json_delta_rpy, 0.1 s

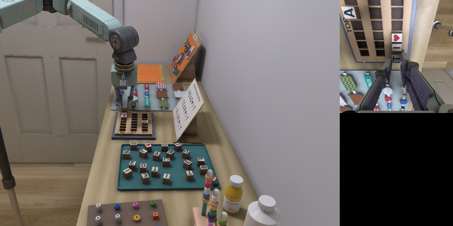R 536 306 51, -7 17 -98, -93 -38 1, 18. Base. Camera 942 -554 493, -24 86 -44, 95 30 6

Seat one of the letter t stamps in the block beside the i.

{"arm": {"position": {"x": -0.8, "y": -0.4, "z": -1.5}, "grip": 0.08}}
